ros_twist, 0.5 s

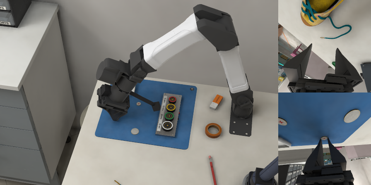R 462 -196 14, 48 13 -87, -26 97 0, 19. L 342 294 108, 35 -1 -94, -59 77 -23, 75. Camera 187 709 1195, 14 -65 -75, -98 -19 -2

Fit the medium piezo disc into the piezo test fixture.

right_twist: {linear: {x: -0.077, y: -0.029, z: 0.071}, angular: {x: -0.04, y: 0.16, z: -0.05}}
right_gripper: {position: 0.017}
left_twist: {linear: {x: 0.000, y: 0.000, z: 0.000}, angular: {x: 0.00, y: 0.00, z: 0.00}}
left_gripper: {position: 0.075}
